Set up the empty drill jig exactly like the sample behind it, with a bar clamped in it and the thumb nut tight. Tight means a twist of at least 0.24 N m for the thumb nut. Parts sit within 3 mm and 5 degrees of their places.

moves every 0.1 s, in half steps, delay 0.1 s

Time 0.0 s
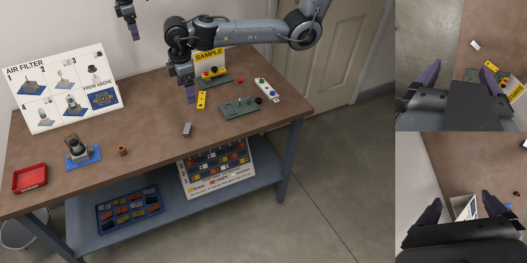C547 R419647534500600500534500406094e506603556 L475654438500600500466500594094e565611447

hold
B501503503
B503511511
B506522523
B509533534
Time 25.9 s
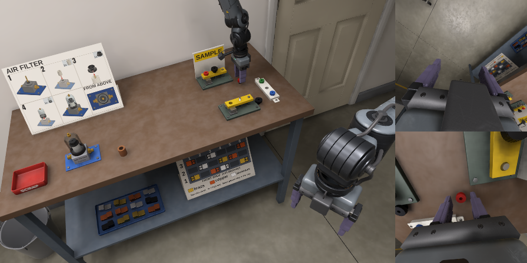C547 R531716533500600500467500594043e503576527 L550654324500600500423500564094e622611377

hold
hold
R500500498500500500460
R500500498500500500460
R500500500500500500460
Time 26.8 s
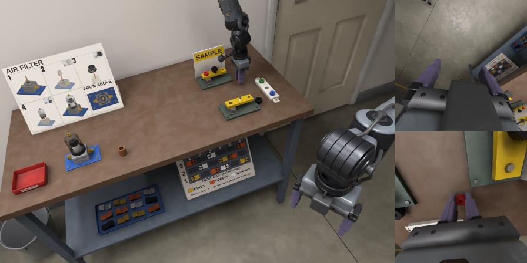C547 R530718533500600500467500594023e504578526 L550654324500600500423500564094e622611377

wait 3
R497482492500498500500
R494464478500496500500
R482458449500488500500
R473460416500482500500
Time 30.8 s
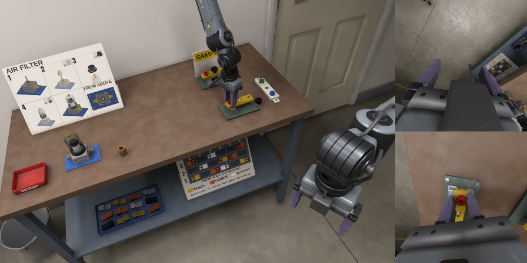C547 R515709484500600501436500577033e489573515 L550654324500600500423500564094e622611377

R502490500
R506470501
R529460510500500500519
R566464521
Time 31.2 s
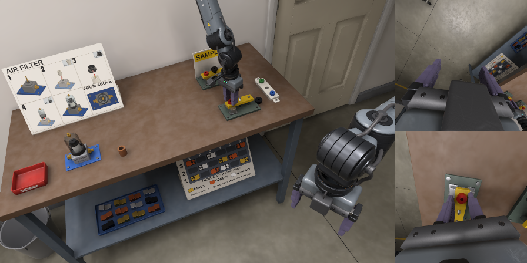C547 R516706484500600500436500577033e488571516 L550654323500600500423500564094e622611377

R597482528
R609504533
R601522530
R582538523
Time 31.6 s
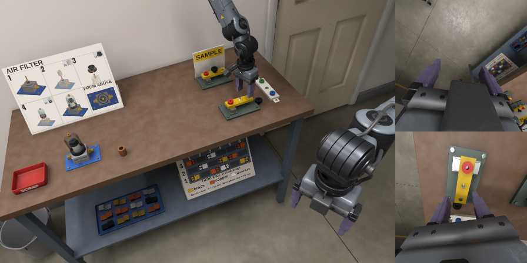C547 R534702490500600501436500577052e492572519 L550654324500600500423500564094e622611377

R551544516
R523538508
R504524502
R500510500
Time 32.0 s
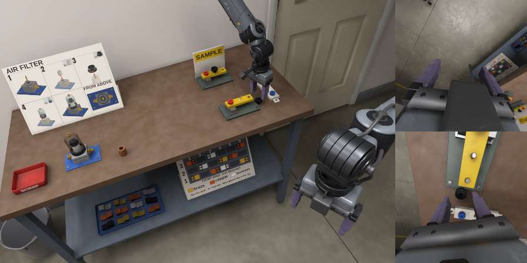C547 R547710494500600500436500577052e500582518 L550654324500600500423500564094e622611377

hold
hold
R500514500
R500528500
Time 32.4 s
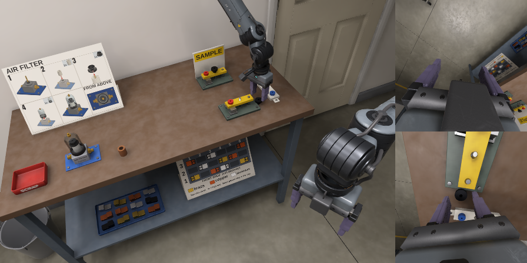C547 R547712494500600500436500577052e501583518 L550654324500600500423500564094e622611377

R502530500
R500524500
R500514500
hold
